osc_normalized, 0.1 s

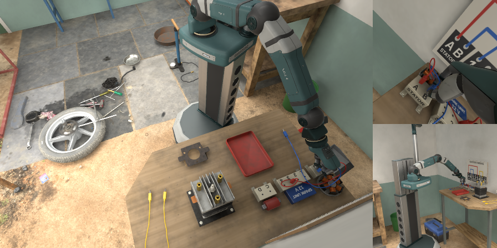R 214 737 867, -2 10 -100, 28 96 9, 0, tips 16 37 124, 16 56 126, 7 45 63. Base. Camera 760 624 1631, -38 -43 -82, -71 71 -5

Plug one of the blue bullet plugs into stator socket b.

[0.000, 0.000, 0.000, 0.000, 0.000, 0.000, 1.00, 0.006, 0.014, -0.007, 0.007, -0.012, -0.013, 0.000, 0.000, 0.000, 0.000, 0.000, 0.000]
